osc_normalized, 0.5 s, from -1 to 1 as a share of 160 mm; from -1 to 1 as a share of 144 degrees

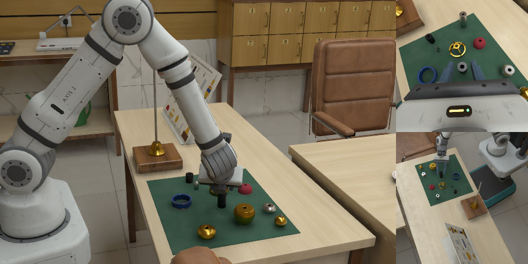R 554 -40 68, 40 58 -71, 82 -57 -1, 41. Camera 20 -939 651, 42 83 -37, 89 -45 1

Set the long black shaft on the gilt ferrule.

[0.001, 0.001, -0.203, 0.000, -0.003, 0.000, 0.72]
